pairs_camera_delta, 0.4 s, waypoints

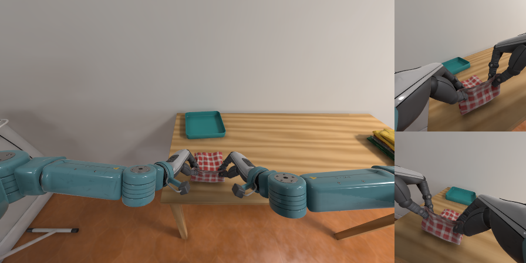R 82 137 486, -49 50 71, 7 -79 60, 0, tips 12 37 125, 17 49 125, 4 50 126. L -6 133 489, 51 55 67, -7 80 -60, 0, tips 14 -39 125, 20 -51 126, 4 -50 125. Base. Head 0 43. Camera 531, 0 -73 -68

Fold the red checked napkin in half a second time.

R: position x=+3 y=-18 z=+11 rotation rx=-9.5 ry=+0.0 rz=+0.8 thumb thumb_x=+5 thumb_y=+24 thumb_z=-9 index index_x=+2 index_y=-14 index_z=-6 middle middle_x=+0 middle_y=-7 middle_z=-4 | L: position x=+3 y=-20 z=+11 rotation rx=-9.7 ry=+0.0 rz=+0.6 thumb thumb_x=+3 thumb_y=-22 thumb_z=-9 index index_x=-1 index_y=+15 index_z=-7 middle middle_x=+1 middle_y=+5 middle_z=-3 | head pan=+0.1 tilt=+0.0
